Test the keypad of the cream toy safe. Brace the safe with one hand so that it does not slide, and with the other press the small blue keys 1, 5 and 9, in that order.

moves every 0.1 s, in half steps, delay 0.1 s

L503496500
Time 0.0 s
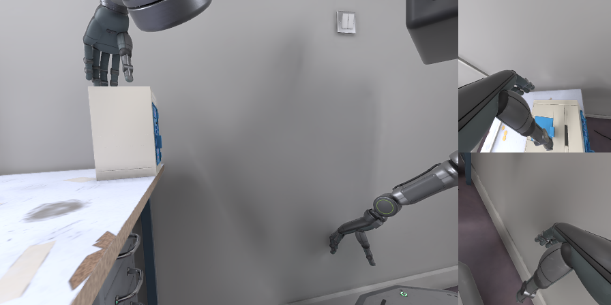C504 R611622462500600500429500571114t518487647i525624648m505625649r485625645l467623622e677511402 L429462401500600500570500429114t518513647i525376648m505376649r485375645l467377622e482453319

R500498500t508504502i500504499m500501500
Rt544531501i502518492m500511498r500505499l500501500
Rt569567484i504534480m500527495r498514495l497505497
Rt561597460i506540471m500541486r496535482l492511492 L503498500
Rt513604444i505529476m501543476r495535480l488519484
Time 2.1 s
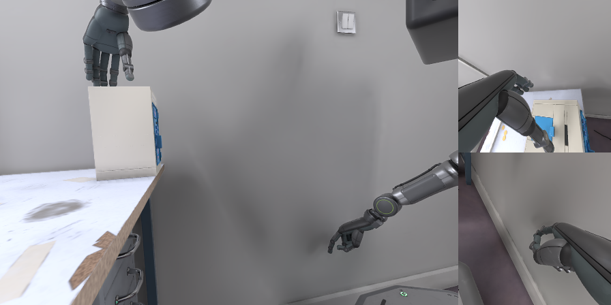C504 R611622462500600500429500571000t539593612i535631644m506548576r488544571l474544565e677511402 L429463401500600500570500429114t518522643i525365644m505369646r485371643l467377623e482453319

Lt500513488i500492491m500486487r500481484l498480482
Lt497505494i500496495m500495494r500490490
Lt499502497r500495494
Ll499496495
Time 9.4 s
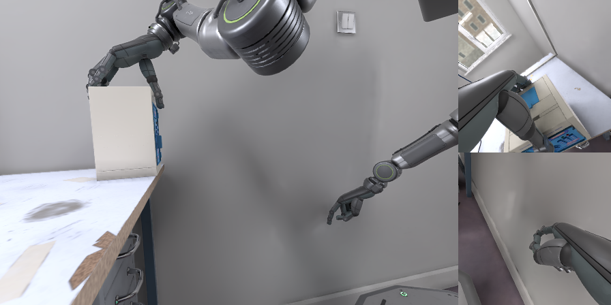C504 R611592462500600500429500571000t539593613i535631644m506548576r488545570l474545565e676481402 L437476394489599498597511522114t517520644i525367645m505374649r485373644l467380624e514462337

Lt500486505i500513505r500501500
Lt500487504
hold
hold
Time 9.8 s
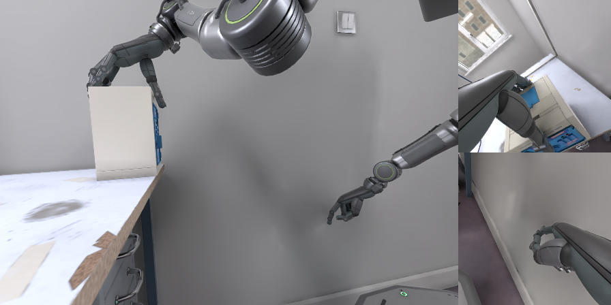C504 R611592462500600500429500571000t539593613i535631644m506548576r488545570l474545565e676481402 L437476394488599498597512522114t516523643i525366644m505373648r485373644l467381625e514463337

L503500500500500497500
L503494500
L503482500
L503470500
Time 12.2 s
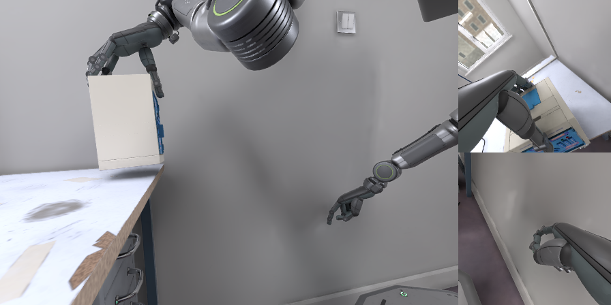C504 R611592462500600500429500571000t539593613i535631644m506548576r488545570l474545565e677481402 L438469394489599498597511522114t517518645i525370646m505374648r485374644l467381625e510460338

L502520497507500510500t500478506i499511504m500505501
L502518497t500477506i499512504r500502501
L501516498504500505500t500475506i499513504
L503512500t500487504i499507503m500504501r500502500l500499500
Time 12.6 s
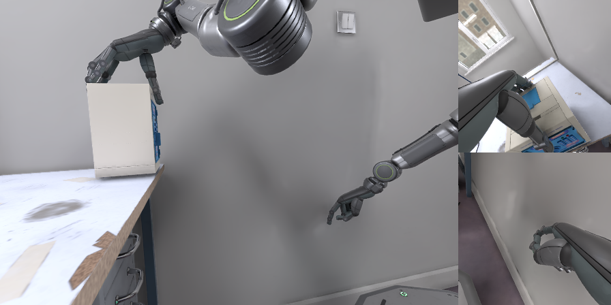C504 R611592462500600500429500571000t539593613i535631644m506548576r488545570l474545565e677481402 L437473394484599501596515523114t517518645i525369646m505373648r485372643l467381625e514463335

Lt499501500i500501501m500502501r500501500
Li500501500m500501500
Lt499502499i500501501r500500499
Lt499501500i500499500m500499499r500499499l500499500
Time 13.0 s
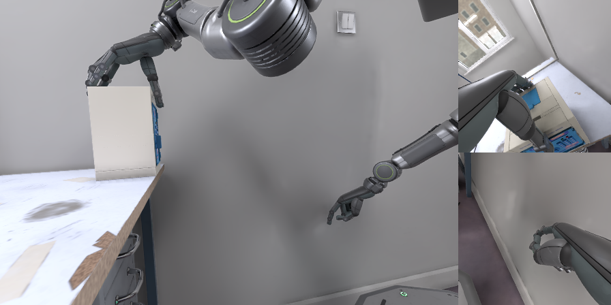C504 R611592462500600500429500571000t539593613i535631644m506548576r488545570l474545565e676481402 L437475394483599502596516523114t517520644i525369646m505373649r485372643l467381624e515464335

L503498500t500501499i500497499m500498499r500498499l500499499
Lt500504497i500495497m500495497r500495497l500496498
Lt500505495i500494496m500492495r500491495l501494496
Lt500508493i500491494m500492494r500491494l500488492
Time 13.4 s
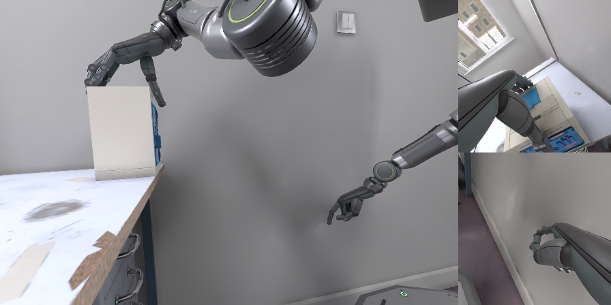C504 R611592462500600500429500571000t539593613i535631644m506548576r488545570l474545565e676481402 L437475394483599502596516523114t517525642i525366644m505370646r485369641l467380624e515464335

Lt499506494i500497497r500494497
Lt500501499i500500499r500498499
Lt503497502
Li500501500l499495497
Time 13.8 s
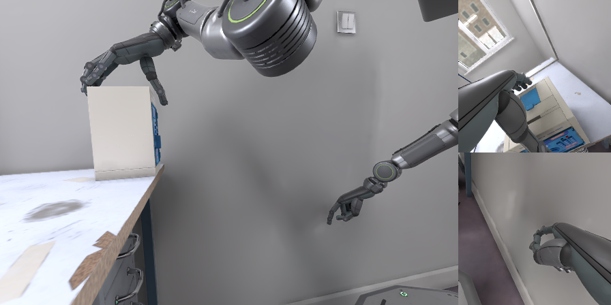C504 R611592462500600500429500571000t539593613i535631644m506548576r488545570l474545565e676481402 L437475394483599502596516523114t517529638i525362640m505363641r485361637l468373620e515464335

Lt501498501i500501500
L504498501500500497500
L506498502498500493500l499495496
L506498505496500489500l499495496
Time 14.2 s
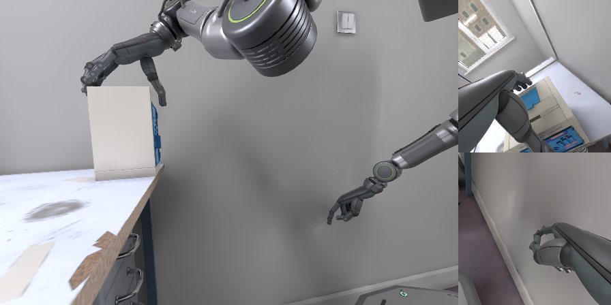C504 R611592462500600500429500571000t539593613i535631644m506548576r488545570l474545565e676481402 L437475394484599502596515523114t518526639i525363640m505363641r485361637l468370618e515464335

L508500506494500485500
L508500506494500488500
hold
hold
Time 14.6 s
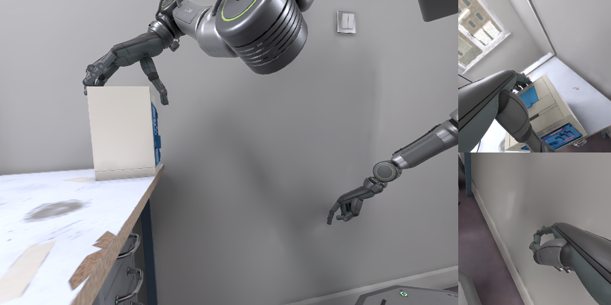C504 R611592462500600500429500571000t539593613i535631644m506548576r488545570l474545565e676481402 L438475395491600499597509523114t518526639i525363640m505363641r485361637l467367616e513462337

hold
hold
L498498499t500497502i500503502m500503502r500504503l500512508
L496498499t500495503i500505503m500504503r500505504l500513508
Li500505503m500504503r500506504
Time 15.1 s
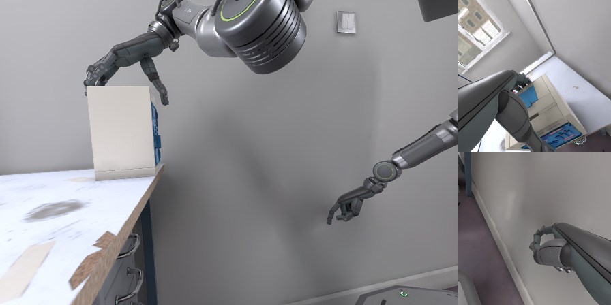C504 R611592462500600500429500571000t539593613i535631644m506548576r488545570l474545565e676481402 L438476395492600498597508522114t518525640i525364641m505364642r485363638l467374620e513462337

Li500503502m500504503r500506503l499503502
Li500499499m500505503r500507503l499502501
L503500500t500497502m500505503r500506503l499504502
Lt500496503m500505503r501500500l500503502
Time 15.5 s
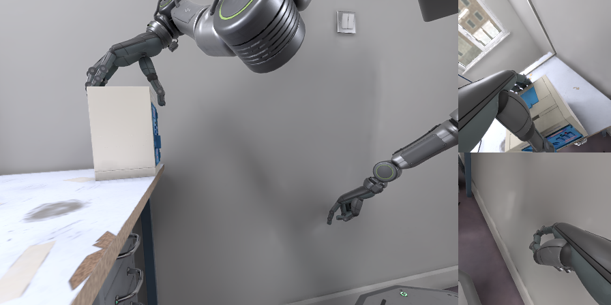C504 R611592462500600500429500571000t539593613i535631644m506548576r488545570l474545565e676481402 L438475395491600498597509522114t518521642i525366643m505370646r485370642l467382625e512461337

Lt500495503m500505503r500499499l500502501
Lt500494503i500499500m500501500l500503501
Lt500494502m500500499l500505502
Lt500492502i500502500m500504500l499491495
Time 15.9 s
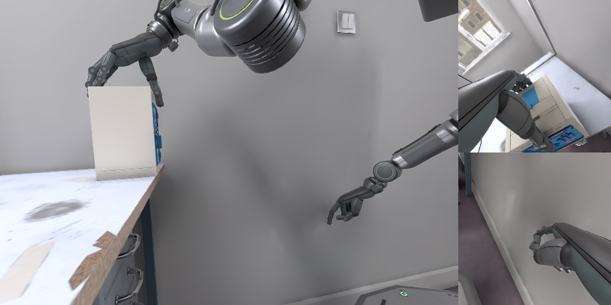C504 R611592462500600500429500571000t539593613i535631644m506548576r488545570l474545565e676481402 L438475394491600498597509522114t518517645i525365642m505372648r485370642l467386627e512461337

Lt500479505i499508503m500509502r500501500
Lt500468504i499514504m500513502r500503501
Lt500469504i499513504m500514502
Lm500516502r500504501
Li500513504m501517502r501505501
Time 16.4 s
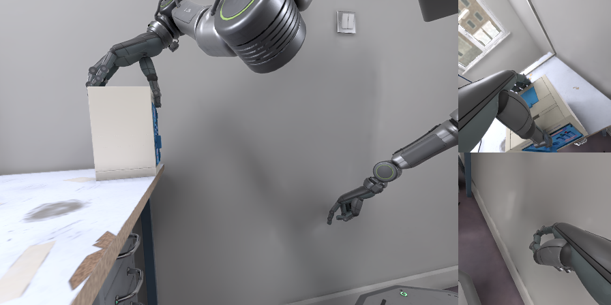C504 R611592462500600500429500571000t539593613i535631644m506548576r488545570l474545565e676481402 L438475395491600498597509522114t518509647i525369643m504371648r485370642l467379624e512461337

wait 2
L501494498
L501488498
L501478498
L503466500
L504456501
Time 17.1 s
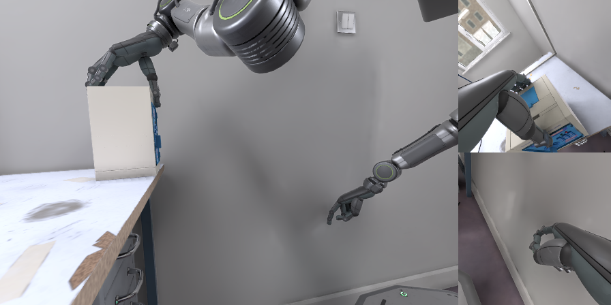C504 R611592462500600500429500571000t539593613i535631644m506548576r488545570l474545565e676481402 L438475394492600498597509522114t519509647i525369643m505371648r485371642l467379624e512461337

R503498500 L504454501t498473503r500504501
L504462501
L503476500
hold
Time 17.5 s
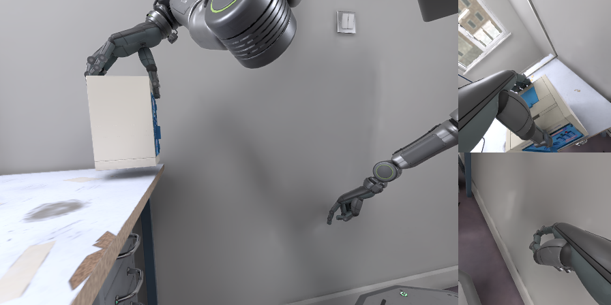C504 R611592462500600500429500571000t539593613i535631644m506548576r488545570l474545565e677481402 L438469394492600498597509523114t519509647i525369643m505371648r485371642l467379624e509459337

hold
hold
R501498498 L519492502
R500496497500496503500 L539488505t497474503i500512503m500517502
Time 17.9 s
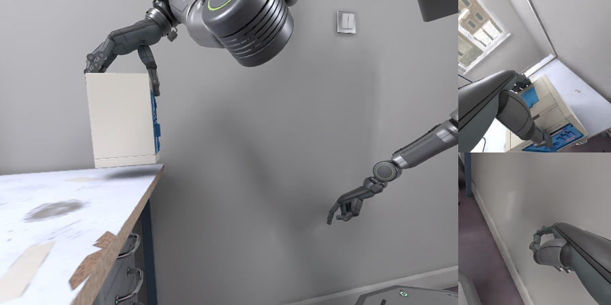C504 R611592462500600500429500571000t539593613i535631644m506548576r488545570l474545565e677481402 L438468394492600498597508522114t519509647i525369643m505371648r485371642l467379624e509458338

R496492495499494504500 L572486507502500501500
R495490494500490507500 L601484509502500504500
R494488491498490509500 L625484507504500505500
R494488491498488509500 L640488503505500506500
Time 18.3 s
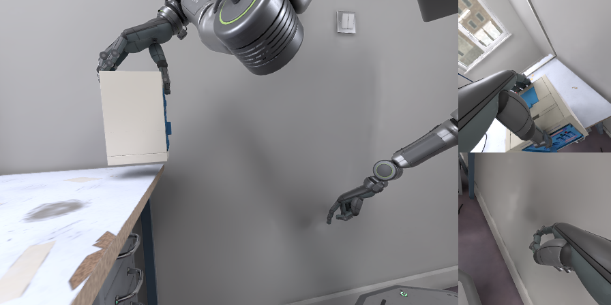C504 R610591461499600500427499569000t539593613i535631644m506548576r488545570l474545565e677481402 L447467395491600499597509522114t518509647i525370643m505371648r485371642l467379623e514463340

R493486490498486509500 L645498494506500505500
R492486491499486512500 L645512484508500503500
R490484490499484512500 L636534473508500503500
R488484489498484513500 L626556463509500502500
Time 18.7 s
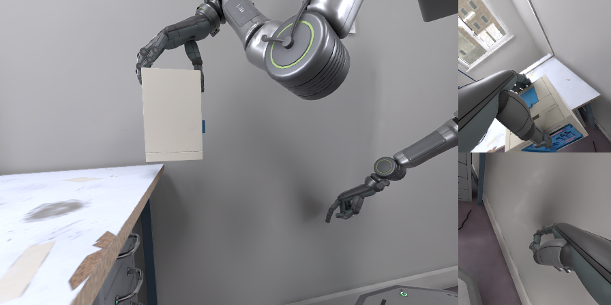C504 R609589459494600499423496563000t539593613i535631644m506548576r488545570l474545565e679481401 L469467395487599503597512523114t518509647i525370643m505372648r485371642l467379623e535474345

R487482488498482513500 L607582458508500499500
R485480486498480516500 L589600459508500496500
R482478484498478516500 L570616468507500490500
R479478484497476518500 L558624476507500488500
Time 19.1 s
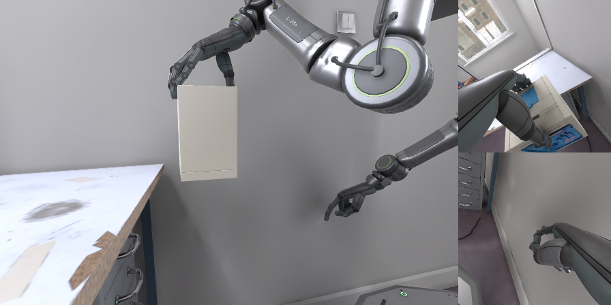C504 R606586457487599497417491555000t539593613i535631644m506548576r488545570l474545565e681481402 L487479389486599508597512523114t517509647i525370643m504372648r485371642l467379623e565482341

R476476485498476519500 L553628490508500483500t499475503m501518502
R476476485497476520500 L552630501507500480500
R475474483497476520500 L552628514505500476500
R475476483497474520500 L553624525505500474500
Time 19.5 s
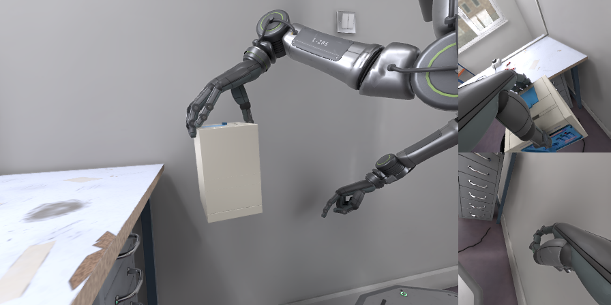C504 R602582454478597493412483544000t539593613i535631644m506548576r488545570l474545565e682481404 L496501387495599512597503523114t517510647i525370643m505372648r485371642l467379623e583483333

R472476484497474520500 L557620538504500468500
R472476484497474518500 L561616546505500464500
R472476484497474518500 L563610553505500461500
R470476483497474518500 L565606557504498458500
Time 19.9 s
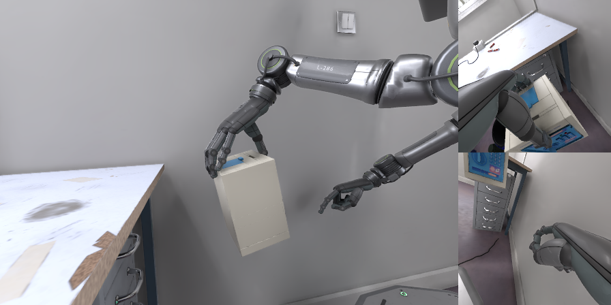C504 R597579451469594488409473531000t539593613i535631644m506548576r488545570l474545565e682482407 L506522393511598514596486523114t517510647i525370643m505372648r485371642l467379623e589483335

R470476483496474519500 L567602561504498455500
R469478481496474519500 L569598565503498452500
R468478483496476519500 L572594567505498451500t500475503r500505502
R466476482497476520500 L572588567506498452500
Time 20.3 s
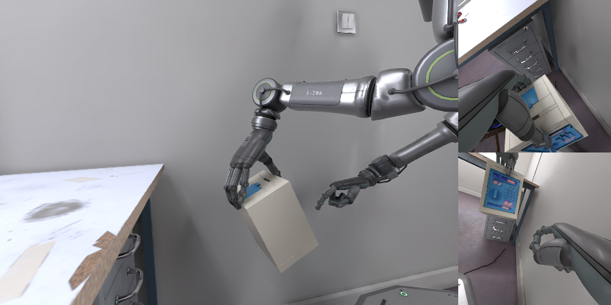C504 R592575448462590481408465518000t539593613i535631644m506548576r488545570l474545565e681482412 L518540403535592516590462523114t517509647i525370643m505372648r485371642l467379623e586483340

R467476480497474520500 L567580564507498455500
R464474481498474519500 L561568559506498462500
R464476481497474518500 L548550546506498469500t499476503r500506502
R463476482497476518500 L533532533504498478500
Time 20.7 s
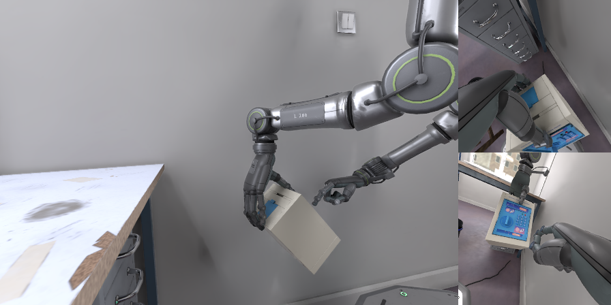C504 R586571445455586474411455505000t539593613i535631644m506548576r488545570l474545565e677483417 L531554414557580519577440523114t518509647i525370643m505372648r485371642l467379623e579483347

R466478482497476518500 L517516518
R469480484496480515500 L508504506
R477484487497484510500
R484488491498488509500
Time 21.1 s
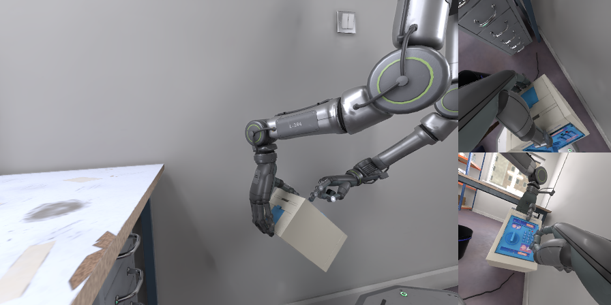C504 R580567442451581467416446494000t539593613i535631644m506548576r488545570l474545565e672484423 L535559418564574520571433522114t519509647i525370643m505372648r485371642l467379623e576482350

hold
hold
L500496500502500497500t497477503m500519503r500507502
R500498500
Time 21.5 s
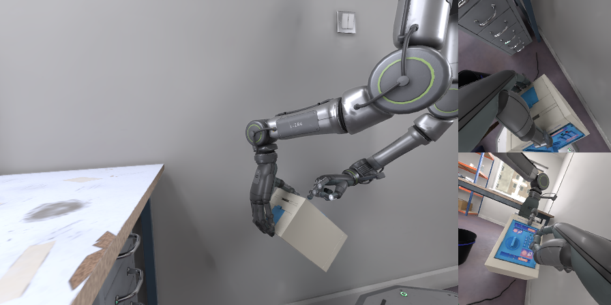C504 R577566441450578464418443490000t539593613i535631644m506548576r488545570l474545565e669483425 L535559418564574520571433522114t519509647i525370643m505372648r485371642l467379623e577482350

hold
L500496497500500497500
hold
hold
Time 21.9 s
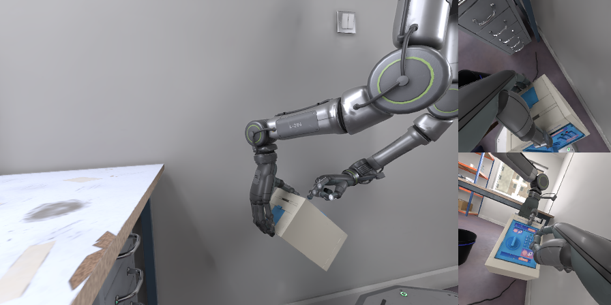C504 R577566441450578463418443490000t539593613i535631644m506548576r488545570l474545565e669483426 L535559418564574521570432522114t519509647i525370643m505372649r485371643l467378623e576482349

L500496500
hold
Lt496477503m501519502l500498499
R502498497
hold
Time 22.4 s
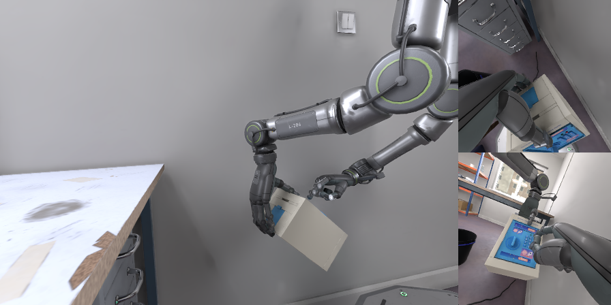C504 R577566441450578464418443490000t539593613i535631644m506548576r488545570l474545565e669483426 L535559418564574521570432522114t519509647i525370643m505372649r485371643l467378623e576482350

hold
hold
hold
R497500488
R495502476
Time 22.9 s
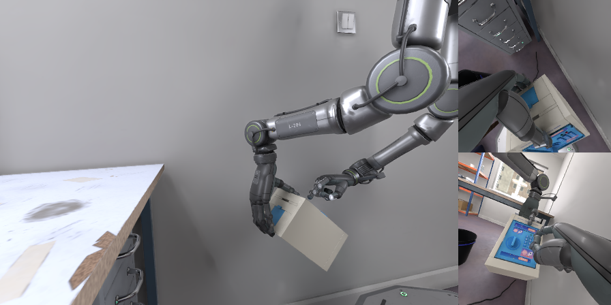C504 R577566440450578464418443490000t539593613i535631644m506548576r488545570l474545565e669484425 L535559418564574521570432522114t518510647i525370643m505372649r485371643l467376622e576482350

R491506466
R491508463
R487512470
R487514478
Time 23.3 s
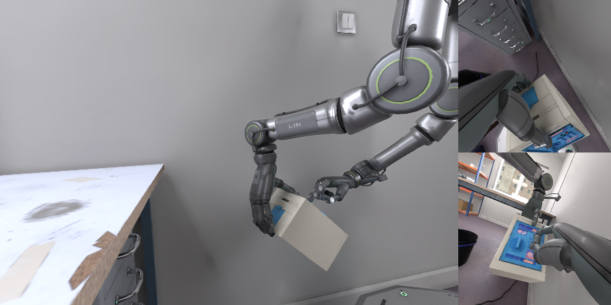C504 R576567435450578464418443490000t539593613i535631644m506548576r488545570l474545565e668483422 L535559418564574521570432522114t518510647i525370643m505372649r485371643l467376622e576482350

R484516488
R486516492
R486516495
R486514495
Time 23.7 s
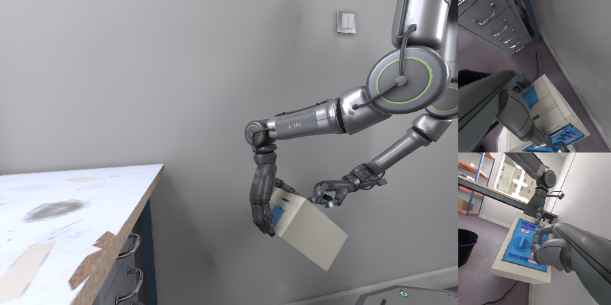C504 R573570433450578463418443490000t539593613i535631644m506548576r488545570l474545565e665483423 L535559418564574521570432522114t518510647i525370643m505372649r485371643l467376622e576482350

R489512494
R489512494i499500500
hold
Ri499499501
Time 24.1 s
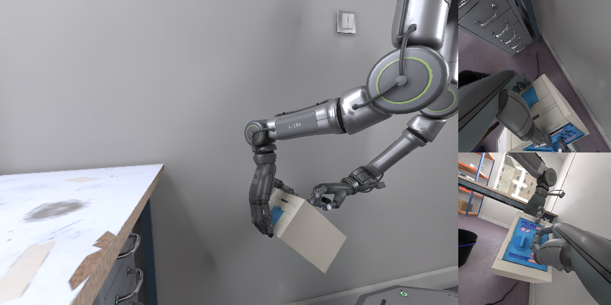C504 R572571433449578463419442491000t539593613i535631644m506548576r488545570l474545565e662483426 L535559418564575520571433523114t518509647i525369643m505371648r485371643l467376622e576482350

Ri499499501 Li501513504m500521502
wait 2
R495504496
Ri499499500
R501498498
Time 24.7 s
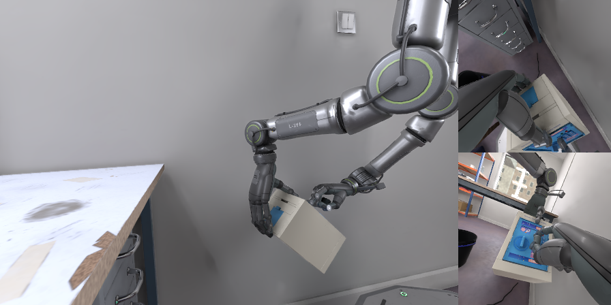C504 R572572433448577463419442491000t539593613i535631644m506548576r488545570l474545565e661483427 L534559418563575520571434523114t518508647i525369643m505371648r484370642l467376622e576482350

R507490500
R515482504
R519478504
R519480512
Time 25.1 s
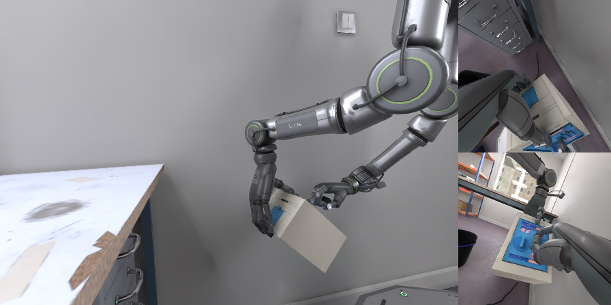C504 R573571433449578463419442491000t539593613i534630644m506548576r488545570l474545565e663483425 L535559418564574520571433523114t518509647i525370643m505372648r484371643l467376622e576482350

R518488516
R513498522
R507508523
R500514517
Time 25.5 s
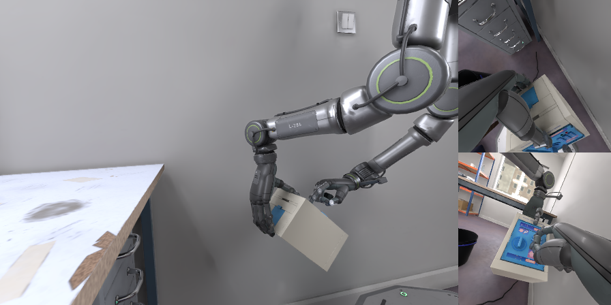C504 R575568435450578464418443490000t539593613i534630644m506548576r488545570l474545565e666483424 L535559418564574521570432522114t518510647i525370643m505372649r485371643l467376622e576482350

R491518508
R487520500
R484520495
R485520494
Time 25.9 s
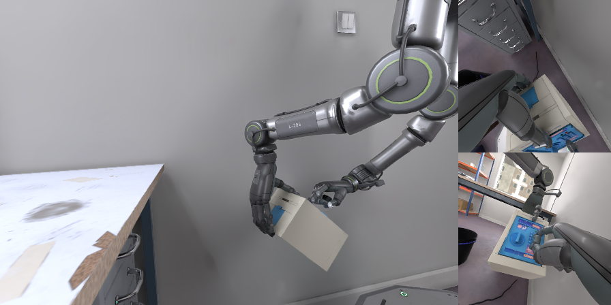C504 R574571437450578463418443490000t539593613i534630644m506548576r488545570l474545565e663483429 L535559418564574521570432522114t518510647i525370643m505372649r485371643l467376622e576482350

R485518494i501500500
R488514493
R491508496
R500498497
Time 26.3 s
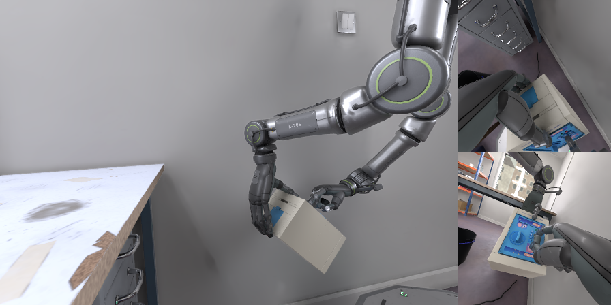C504 R572574437449577463419442491000t539593613i535632644m506548576r488545570l474545565e659482433 L534559418563575520571434523114t518508647i525369643m504371648r484371642l467376622e576482350

R510486500
R516480502i499499501
R519476504i499499501
R520480510
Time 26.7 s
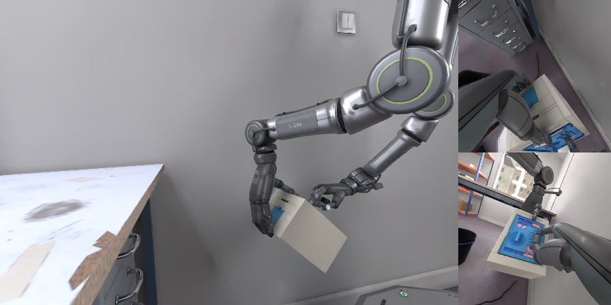C504 R573573437449578463419442491000t539593613i535631644m506548576r488545570l474545565e661483431 L535559418564574520571433523114t518509647i525370643m504372648r484371643l467376622e576482350

R518488516
R514498521i500500499
R506506525
R498514519
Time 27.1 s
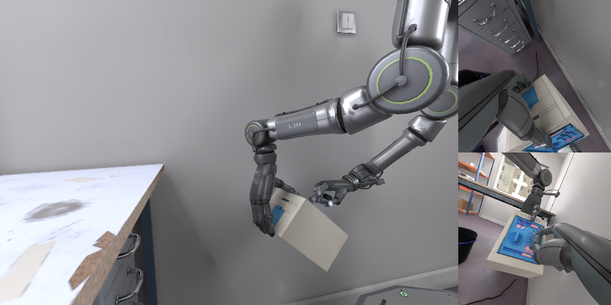C504 R576571439450579464418443490000t539593613i534630645m506548576r488545570l474545565e665483429 L535559418564574521570432522114t518510647i525370643m505372649r485371643l467376622e576482350

R492518507
R486520499
R484522495
R482520494
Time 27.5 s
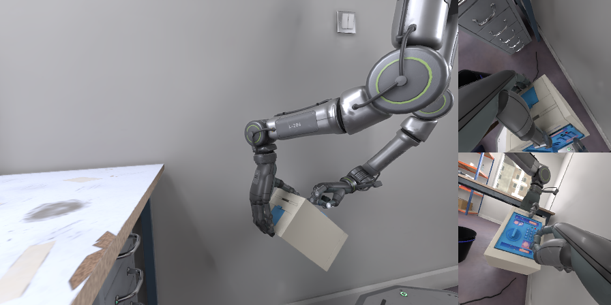C504 R575573442450578463418443490000t539593613i534630644m506548576r488545570l474545565e661483434 L535559418564574521570432522114t518510647i525370643m505372649r485371643l467376622e576482350

R483520492i500499501
hold
hold
hold
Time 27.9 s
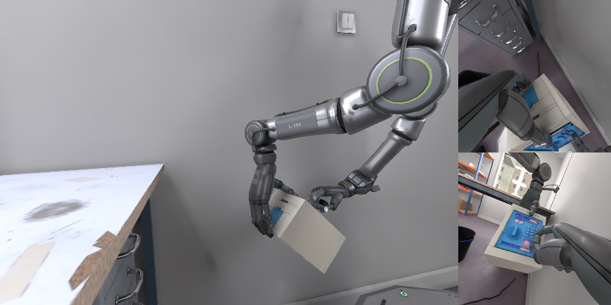C504 R573576441449577463419442491000t539593613i534631644m506548576r488545570l474545565e655481440 L534559418563575520571434524114t519508647i524369643m504371648r484371643l467376622e576482350

hold
Lt495478503m501522503r502506502
hold
R501498498
R512484501
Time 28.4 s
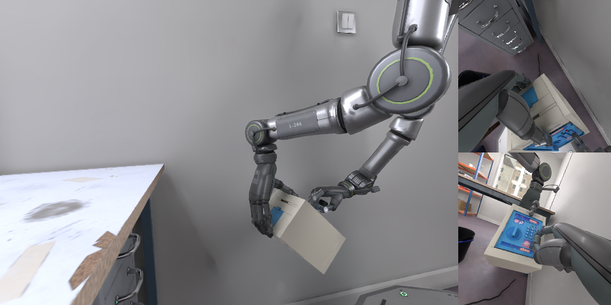C504 R573576441448577463419441491000t539593613i534631644m506548576r488545570l474545565e654481440 L534559418563575520571434524114t519508648i524368643m504371648r485370642l467376622e576482350

R524470505
R528464503 Lt495478502i502514504r501508502
R528464503i501500500 L501494498
R527462501i500501500 L492488491502500501500
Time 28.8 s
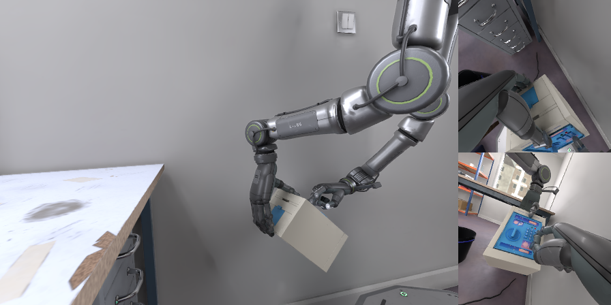C504 R575573442449578463419443490000t539593613i534630645m506548576r488545570l474545565e662483434 L535559418564574520570433523114t517510647i525370643m505372649r485371643l467376622e576482350

R528458499 L482476481500502507500t498476503m500519502
R531454499 L465456463498502519500
R531454499 L450438450495504529500
R528456499 L440422437494504538500
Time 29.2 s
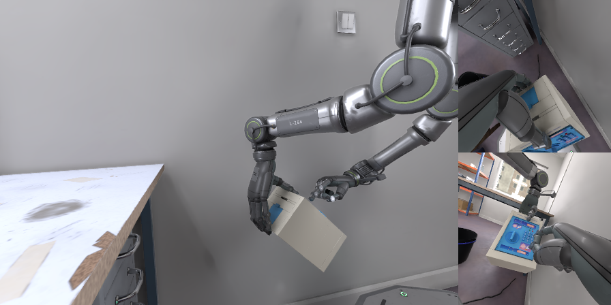C504 R580566442450579464418443490000t539593613i534631645m506548576r488545570l474545565e671484426 L533556416561577520573436522114t516510646i526371644m505373649r486372643l467376622e577482348

R526460499 L434412432495504544500t500476504r500506502
R523466500 L430404430495504546500
R518470499 L430398430495502546500
R514478498 L431392432496502545500i500511503
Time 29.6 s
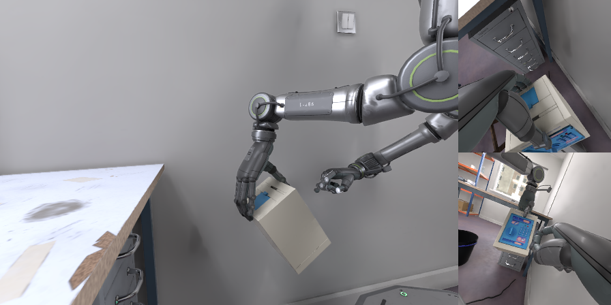C504 R584560442450579464418443490000t539593613i534631645m506548576r488545570l474545565e677483421 L521544405541590516587456522114t517511646i526371644m505373649r485372643l467376622e584483341

R511484498 L433388436495502544500
R508490499 L435384443494502541500
L437380450495500539500t500475504i500510503m500518502
L441376458496500535500
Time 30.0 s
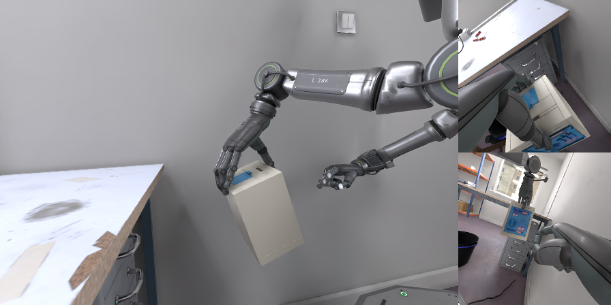C504 R586557442450579464418443490000t539593613i534631645m506548576r488545570l474545565e680483419 L509527395517598514596480522114t517512646i526372644m505373649r485372643l467376622e588483336

L444372465494500531500
L444370475494500528500
L444368485493500522500
L444368498494500518500
